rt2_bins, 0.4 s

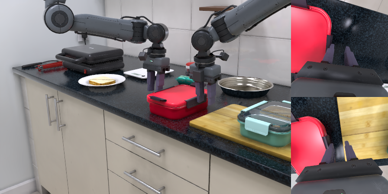R 163 -217 920, 8 -3 -100, -34 -94 0, 35. L 213 -4 922, -8 3 -100, 34 94 0, 35. Base. Camera -899 -529 1284, 85 43 -31, 45 -89 -3

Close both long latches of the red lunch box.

0 128 121 153 129 126 131 168 128 134 153 128 128 131 174 128 128 128
